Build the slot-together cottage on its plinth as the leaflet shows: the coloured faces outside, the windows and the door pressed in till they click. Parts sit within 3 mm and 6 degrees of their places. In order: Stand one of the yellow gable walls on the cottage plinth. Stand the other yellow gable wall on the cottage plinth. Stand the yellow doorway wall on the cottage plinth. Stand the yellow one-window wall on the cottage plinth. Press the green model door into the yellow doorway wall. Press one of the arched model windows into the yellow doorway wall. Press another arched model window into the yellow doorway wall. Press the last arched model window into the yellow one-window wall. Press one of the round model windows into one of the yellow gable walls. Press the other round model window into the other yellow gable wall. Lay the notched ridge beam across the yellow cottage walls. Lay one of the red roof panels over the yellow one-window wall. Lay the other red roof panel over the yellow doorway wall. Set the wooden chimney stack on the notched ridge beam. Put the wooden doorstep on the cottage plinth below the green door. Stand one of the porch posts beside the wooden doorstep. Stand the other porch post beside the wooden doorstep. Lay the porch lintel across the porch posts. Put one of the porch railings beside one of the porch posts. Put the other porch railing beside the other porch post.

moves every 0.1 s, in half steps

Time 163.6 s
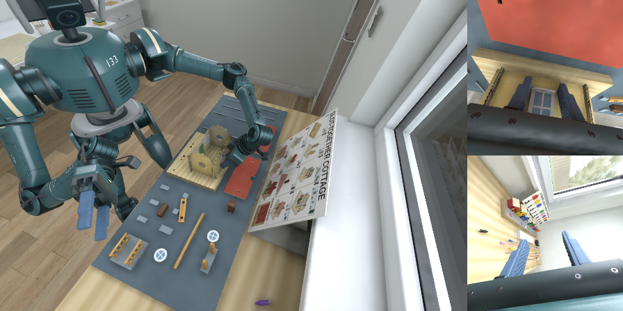C550 R435601286530503405501400497056e360645327 L497652376451585518463499407044e503599438

R509520502515496508494
R517536501526492518500 L507498496
R524552504534488525500e524492504 L515492496
R529568506545486533500e534486503 L522478498499498498500
R530578510553484539500e543482504 L526462503497496497500
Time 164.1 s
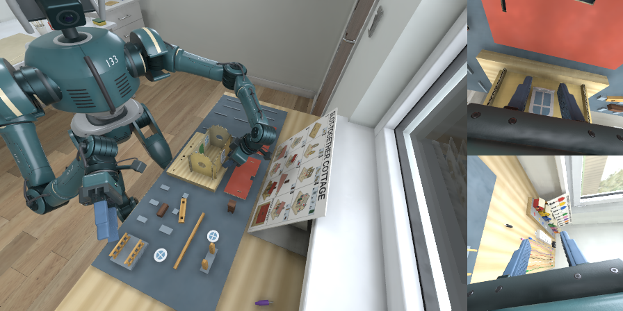C550 R440612287534533412520406473050e365643329 L500650375451585518464499407044e503598437

R532584511556482544500e549478505 L525442516497492497500
R531584512555482547500e553472503 L521428531498490494500
R529582513554482549500e557466502 L514428550499486490500
R527580515552482550500e556460500 L508434571499480488500
R527576515550482552500 L507452590496474487500
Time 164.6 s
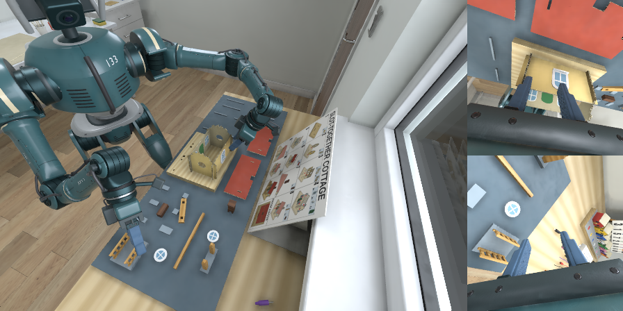C550 R448634290519581445560446441050e379636329 L504633386456589511474499403044e505590451

R525572514548482551500 L508470602497472484500
R520562513542484544500 L509488610499470482500
R515552510534486538500 L507500612498468480500
R510536507523490529500 L508510616501468481500
R506524505514494519500 L510514614501470481500
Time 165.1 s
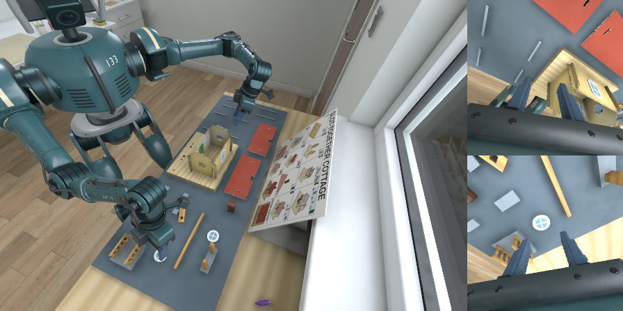C550 R453649293489597477580495440050e393622330 L507630414471596498502499400044e497588485

R502520501507498509500 L508514602501474483500
R499518498 L506514586502476487500
R499512496 L505510561504482491500
L503506541502490493500
L502504520
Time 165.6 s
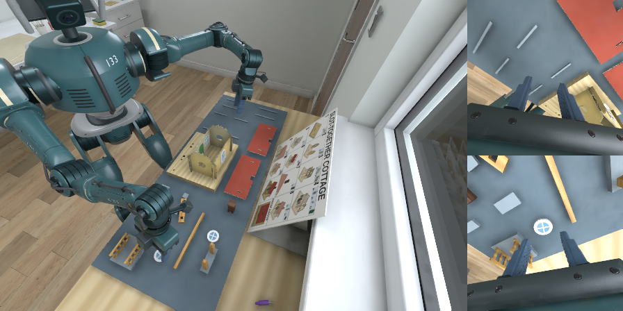C550 R453653293485597480580500440050e394620331 L508633434483599495521499402044e485586504

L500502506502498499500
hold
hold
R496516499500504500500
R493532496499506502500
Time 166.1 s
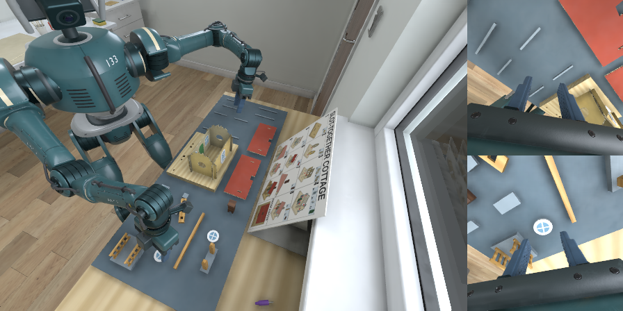C550 R453654293485597480580500440050e394621331 L508634435484599496522499402044e484586504

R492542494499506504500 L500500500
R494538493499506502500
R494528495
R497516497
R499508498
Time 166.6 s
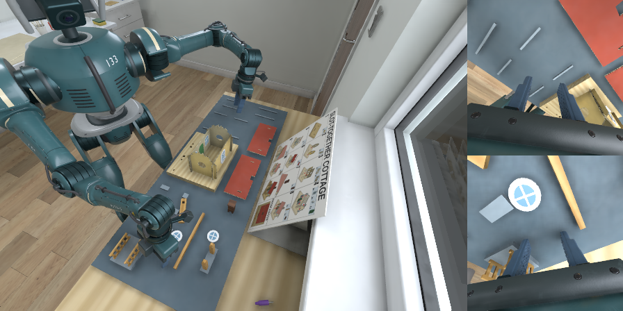C550 R451662291483596480577501436050e393623332 L508634435484599496522499402044e484586504

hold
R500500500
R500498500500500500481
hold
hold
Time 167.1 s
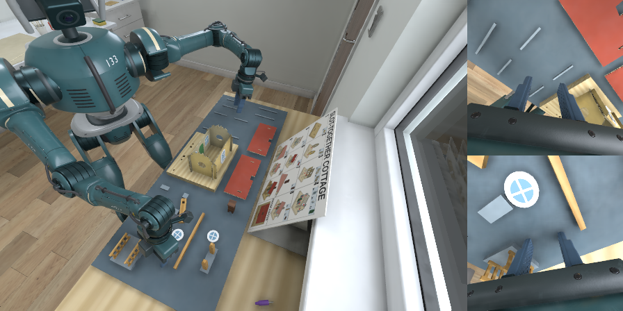C550 R451662291483596480577501436038e393623332 L508634435484599496522499402044e484586504

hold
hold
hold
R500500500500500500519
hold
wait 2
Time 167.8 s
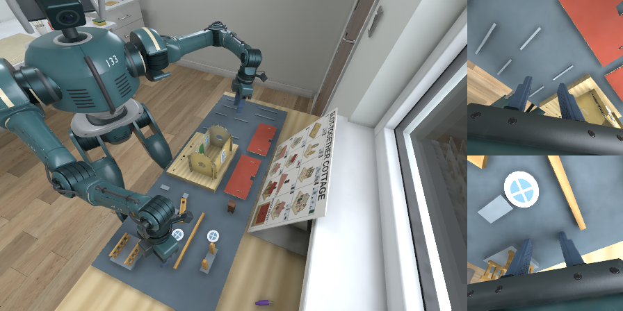C550 R451662291483596480577501436049e393623332 L508634435484599496522499402044e484586504

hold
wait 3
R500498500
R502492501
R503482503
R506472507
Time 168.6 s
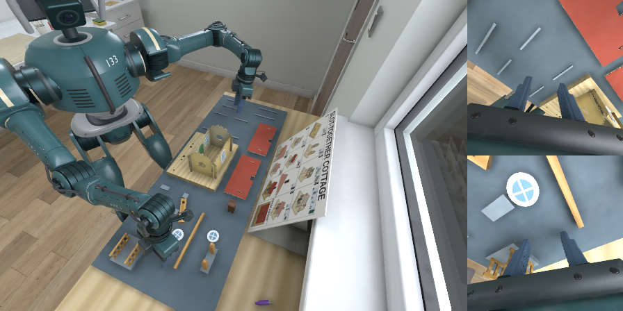C550 R451660292483596480577501436050e393623332 L508634435484599496522499402044e484586504

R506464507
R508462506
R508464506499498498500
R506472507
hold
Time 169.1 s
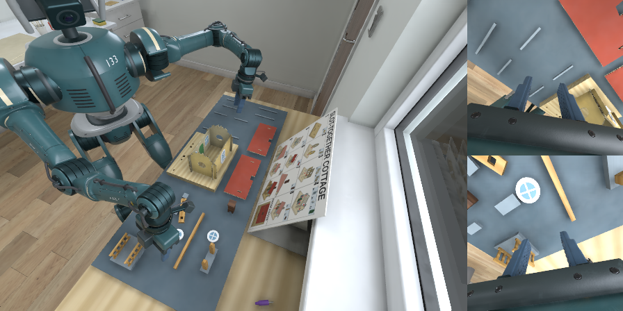C550 R453651293484596479578500437050e395619332 L508634435484599496522499402044e484586504

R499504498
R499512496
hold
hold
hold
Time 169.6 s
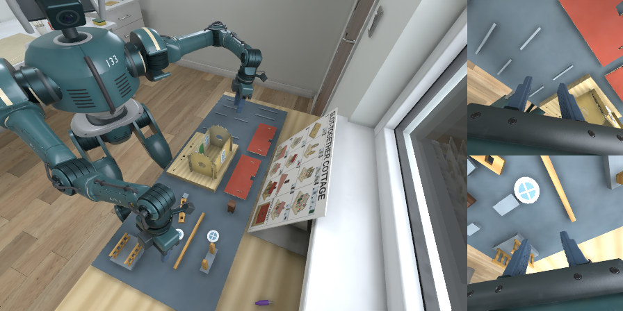C550 R453652293484596479578500437050e395620332 L508634435484599496522499402044e484586504

R499500502498492501500
R500500506494482502500
R499502511491466505500
R500502515487452506500e475528493
R501502516481440507500
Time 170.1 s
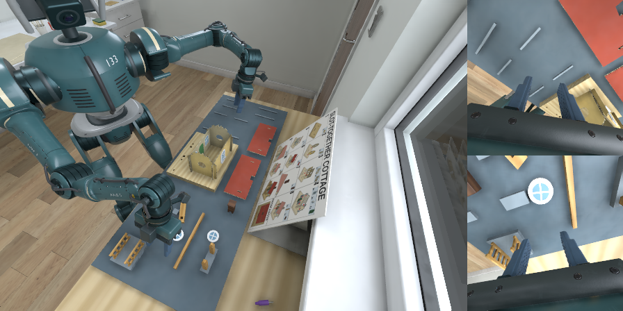C550 R453652295488594468592499462050e392624331 L508634435484599496522499402044e484586504

R502500520477430507500
R505502526476426503500
R505500526477426500500
R508500527477426498500
R510500528476426495500e432526472
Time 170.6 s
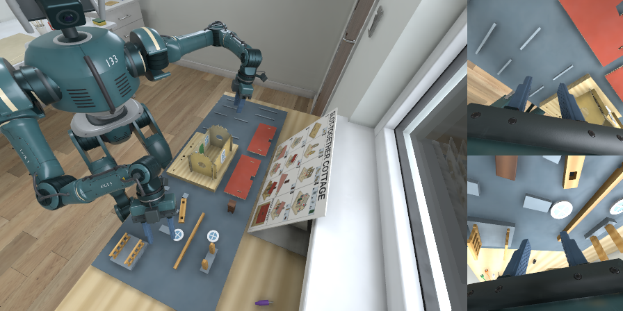C550 R455653302517584448596499528050e378635328 L508634435484599496522499402044e484586504

R511502530476426490500e425522470
R509500531480428489500e423516472
R508498529484434488500
R508498527487444489500
R506500519491460490500
